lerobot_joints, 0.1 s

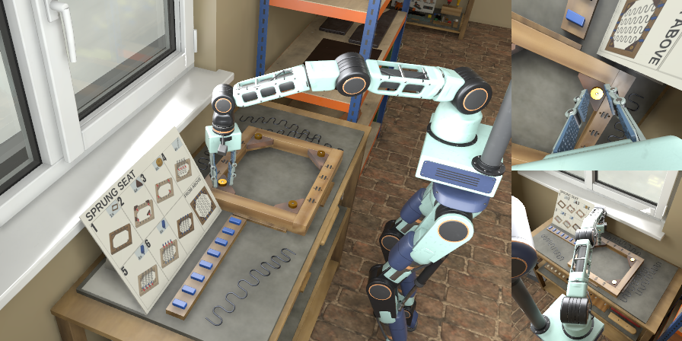R joints -33 75 -16 36 17 70 74, 646 323 81, 0 -1 -100, 78 63 0, 36. Torso joints 412. Base. Camera 125 1468 1070, 27 -75 -60, -93 -38 5
{"j1.pos": -32.8, "j2.pos": 75.1, "j3.pos": -16.4, "j4.pos": 35.9, "j5.pos": 16.5, "j6.pos": 70.5, "j7.pos": 73.7, "grip.pos": 26, "t1.pos": 411.6, "forward.pos": 0.0, "left.pos": 0.0, "turn_left.pos": 0.0}

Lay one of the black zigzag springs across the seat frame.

{"j1.pos": -32.8, "j2.pos": 74.0, "j3.pos": -16.4, "j4.pos": 37.0, "j5.pos": 16.4, "j6.pos": 70.5, "j7.pos": 73.6, "grip.pos": 26, "t1.pos": 411.7, "forward.pos": 0.0, "left.pos": 0.1, "turn_left.pos": 0.0}
